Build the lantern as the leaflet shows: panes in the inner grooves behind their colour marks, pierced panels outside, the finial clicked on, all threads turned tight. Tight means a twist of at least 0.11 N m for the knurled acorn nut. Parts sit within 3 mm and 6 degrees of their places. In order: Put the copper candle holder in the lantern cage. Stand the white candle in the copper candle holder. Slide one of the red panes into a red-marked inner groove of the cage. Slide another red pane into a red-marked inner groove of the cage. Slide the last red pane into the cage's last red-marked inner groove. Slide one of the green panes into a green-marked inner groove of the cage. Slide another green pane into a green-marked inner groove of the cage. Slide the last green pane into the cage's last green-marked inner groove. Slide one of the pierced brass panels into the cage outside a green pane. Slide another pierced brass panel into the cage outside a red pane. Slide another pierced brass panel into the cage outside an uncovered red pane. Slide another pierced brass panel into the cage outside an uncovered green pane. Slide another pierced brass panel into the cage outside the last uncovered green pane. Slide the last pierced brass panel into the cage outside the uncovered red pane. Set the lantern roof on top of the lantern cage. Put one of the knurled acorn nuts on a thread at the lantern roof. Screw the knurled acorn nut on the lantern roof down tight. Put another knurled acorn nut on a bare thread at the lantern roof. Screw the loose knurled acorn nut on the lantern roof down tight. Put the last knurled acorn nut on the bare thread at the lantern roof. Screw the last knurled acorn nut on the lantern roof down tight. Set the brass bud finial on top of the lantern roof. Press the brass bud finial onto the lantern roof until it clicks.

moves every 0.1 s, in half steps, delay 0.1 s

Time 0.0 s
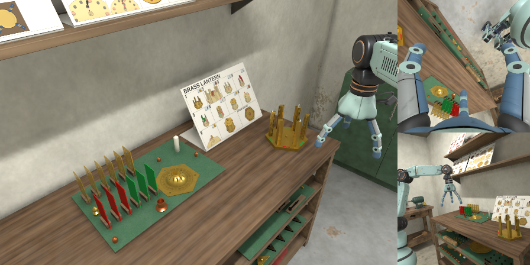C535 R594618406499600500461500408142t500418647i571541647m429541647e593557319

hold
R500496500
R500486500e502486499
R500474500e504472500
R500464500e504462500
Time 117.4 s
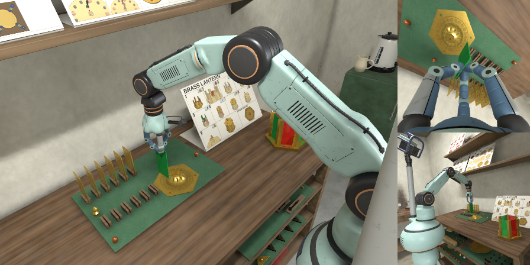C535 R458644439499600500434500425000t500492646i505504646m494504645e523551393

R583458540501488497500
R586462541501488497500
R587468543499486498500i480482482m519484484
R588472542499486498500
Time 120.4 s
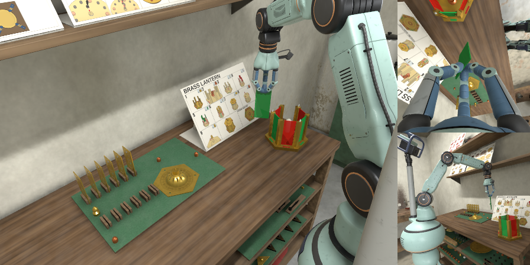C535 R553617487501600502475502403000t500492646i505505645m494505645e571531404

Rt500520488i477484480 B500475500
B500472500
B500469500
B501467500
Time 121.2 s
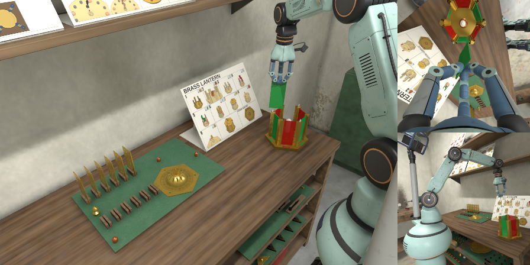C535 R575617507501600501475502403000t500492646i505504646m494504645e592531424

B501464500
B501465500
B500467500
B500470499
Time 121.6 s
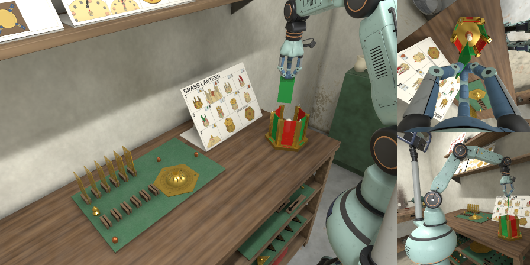C535 R584617517501600501475502403000t500492646i505504646m494504645e601531433

B500474499
B500477500
R497500499 B500480500
B500485500
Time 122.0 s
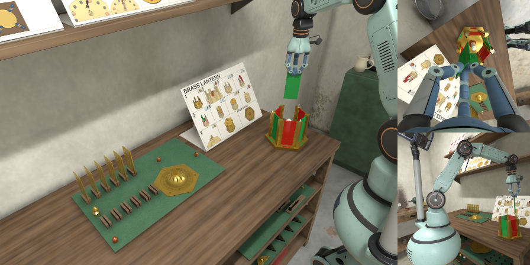C535 R593617525501600501475502403000t500492646i505504646m494504645e610531441

B500489500
B500494500
hold
Ri478483481
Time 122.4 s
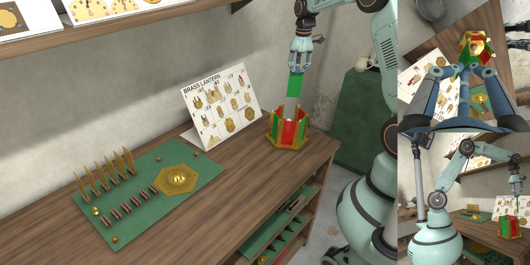C535 R596617528501600501475502403000t500492646i505504646m494504645e613531445

hold
hold
Ri477485480
hold
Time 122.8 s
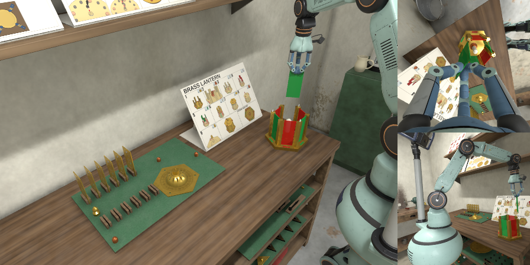C535 R596617527501600501475502403000t500492646i505504646m494504645e613531444

hold
R497510497
R496520495
R493528494
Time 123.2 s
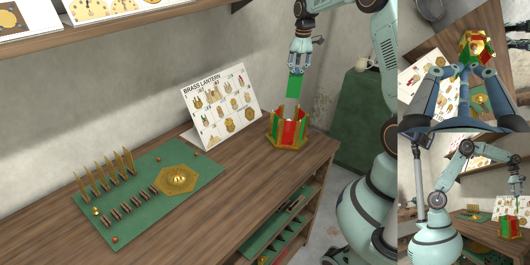C535 R595619527501600501475502403000t500492646i505504646m494505645e613531445

R492530492500498500500
R492528492
R493522494
R496514495
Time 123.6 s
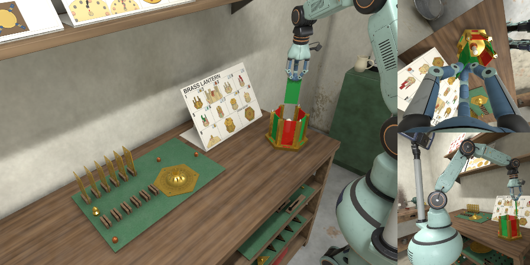C535 R594625526501600501476502403000t500492646i505504646m494505645e612531445

hold
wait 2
R501500502
R502504504
R502508504
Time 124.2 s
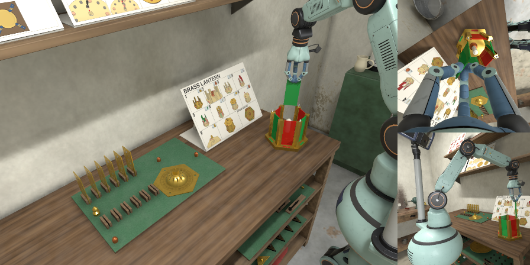C535 R593626525501600501476502403000t500492646i505504646m494505645e612532446

R501510502
R500510500
R499510498
R500508500
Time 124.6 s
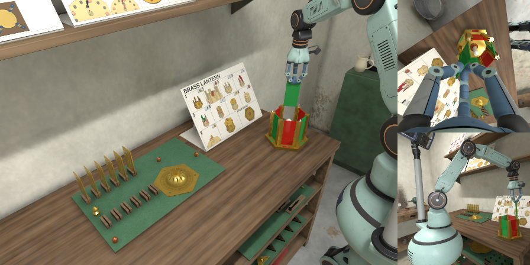C535 R594628526501600501476502403000t500492646i505504646m494505645e612532446

hold
hold
hold
R499508498
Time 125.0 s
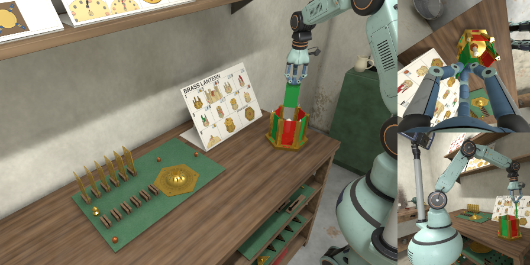C535 R594629526501600501476502403000t500492646i505504646m494505645e612533447

R499522498
R500538500
R500550500
R499556498502500499500
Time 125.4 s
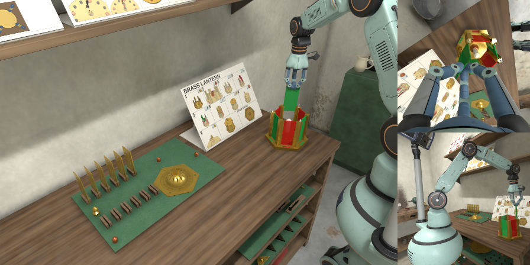C535 R594635526501600501476502403000t500492646i505504646m494505645e611534448

R499558498
R499558498
R502560499
R500556500
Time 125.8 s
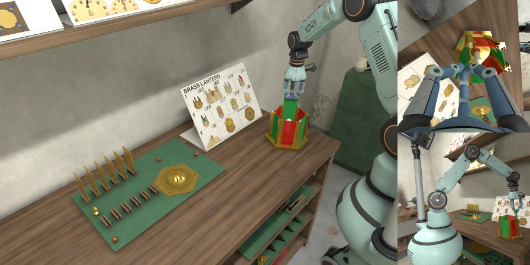C535 R593648526502600502476502403000t500492646i505504646m494504645e610538452

R499552498
R499542498501498502500
R502528499
R501514497
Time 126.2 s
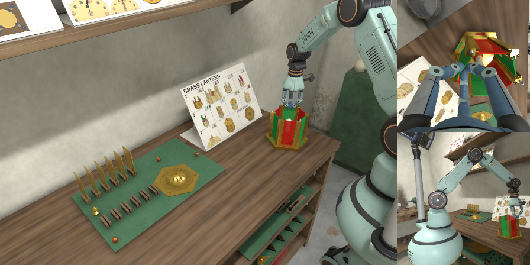C535 R593659526501600502476502403000t500491646i505504646m494504645e609542457

R499504498
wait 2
Rt500511494i488492491m512493492
Rt500501500i499500500m501500500
Rt500498500i502501500m498501500
Rt500496500i503502500m497502500
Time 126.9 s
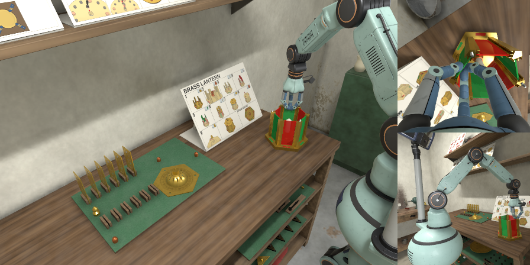C535 R593660525501600502476502403002t500490647i506505646m493505646e609543457

Rt500496499i503502499
hold
Rt500499500i504502500m498501500
Rt500499500i504501501m497501501
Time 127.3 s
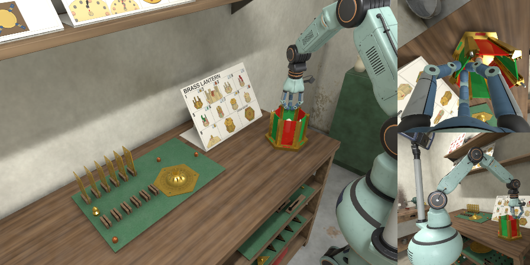C535 R593660525501600502476502403009t500486646i509507645m491507645e609543457

hold
Ri502500501m498501501
R500492500m498500501
R500480500i501500500
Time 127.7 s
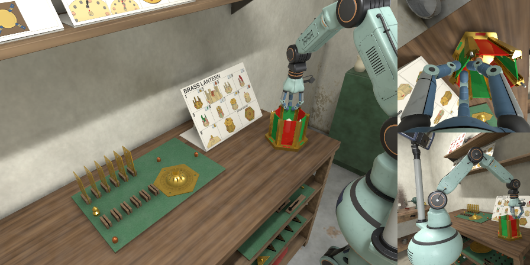C535 R593660525501600502476502403013t500485646i512508646m488508646e609543457

R500466500i501500500m499500500
R497454499500502500500
R481454497503504501500t500498500i502501500m498501500
R458470490503504503500
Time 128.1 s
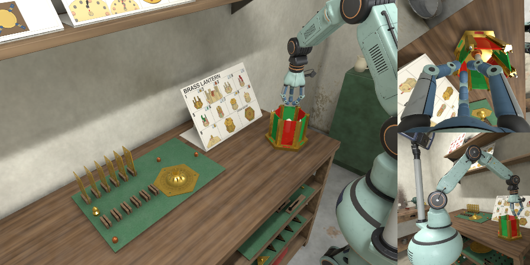C535 R593651525501600503475503403014t500485646i513508646m487507646e609540454

R432486484504508505500
R410496479505510507500
R397500475505512507500
R397502473506512508500
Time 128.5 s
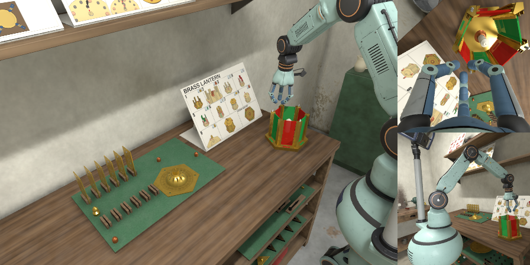C535 R576648521497600507469505405018t500483646i515509646m485508647e605537450

R397502475506512508500
R397502475504514509500
R395502474505512511500
R395502474507512510500
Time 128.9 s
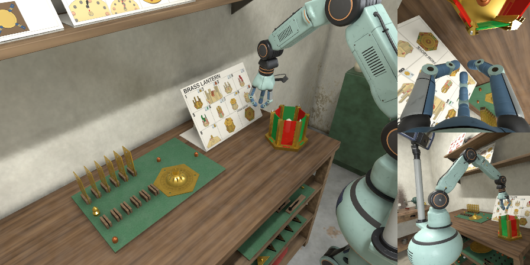C535 R553649516492599511459507409018t500483646i515509646m485508647e596538447

R397502475506512508500
R396502476504512509500
R395502474505512511500
R395504474505512511500
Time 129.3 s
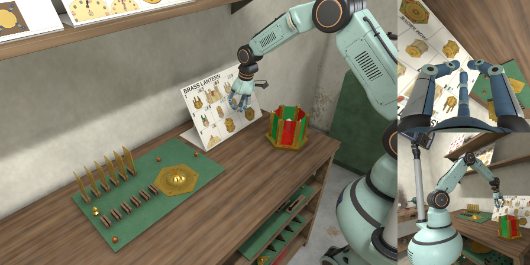C535 R530649510488598516451508413018t500483646i515509646m485508647e586541444

R397502475505512511500
R395502474505512511500
R396502476505512511500
R397502475505512511500
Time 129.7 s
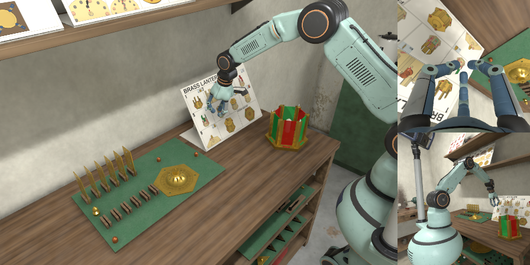C535 R507650505482596521442507419018t500483646i515509646m485508647e576547441

R397502475505510511500
R397502473503510512500
R395502474503512512500
R395502474505512511500
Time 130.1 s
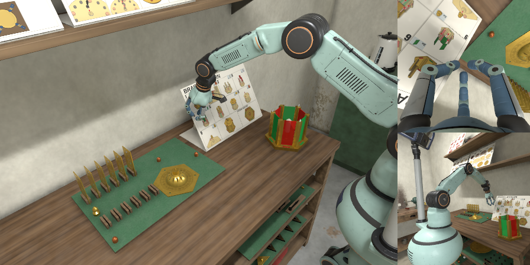C535 R481650498477594525434504425018t500483646i515509646m485508647e563558437

R398504477505510511500
R407502478503510512500
R427502484502508510500
R452500490503504507500
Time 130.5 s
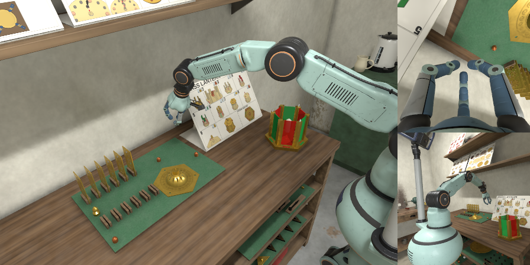C535 R463650494473592529429501430018t500483646i515509646m485508647e555569435

R473500494502502504500
R490500498501502502500
hold
hold
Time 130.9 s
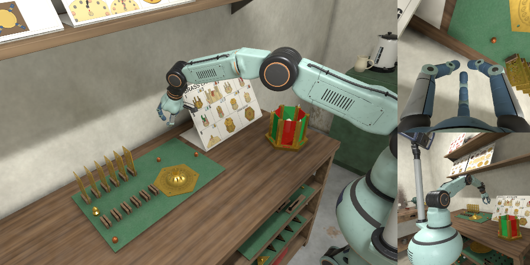C535 R458651493472591531427500432018t500483646i515509646m485508647e551576434

hold
B500501500
B500503500
B500507500
B500511500
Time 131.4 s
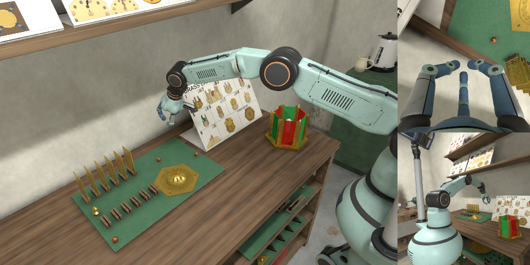C535 R457650493471591531427500432018t500483646i515509646m485508647e551576434

B500514500
B500517500
B501520500
B501523500
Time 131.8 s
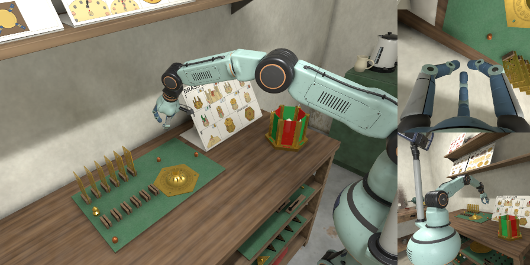C535 R453650489471591531427500432018t500483646i515509646m485508647e547576430

B500526500
B500529500
B500531500
B501532501
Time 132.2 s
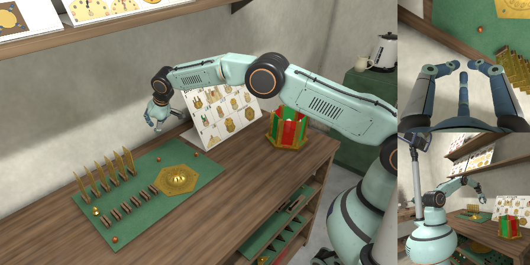C535 R445650481471591531427500432018t500483646i515509646m485508647e538576422

B501534501
B501536500
B500537500
B500538500
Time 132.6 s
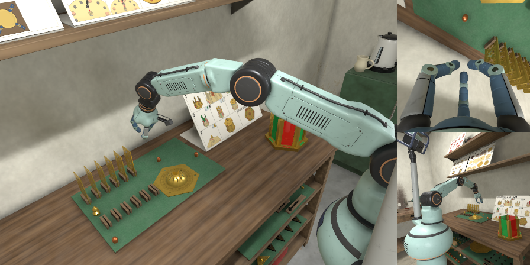C535 R432651470471591531427500431018t500483646i515509646m485508647e524576409

B501539500
B501539500
B501538500
B500538500
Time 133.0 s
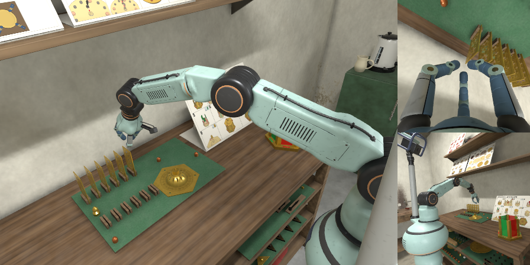C535 R421651459471591531427500431018t500483646i515509646m485508647e514576400

B500537500
B500536501
B501534501
B501532500
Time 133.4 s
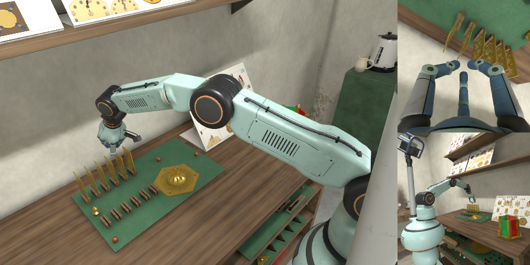C535 R409651448471591531427500431018t500483646i515509646m485508647e502576389

B501530500
B500528500
B500526500
B500523500
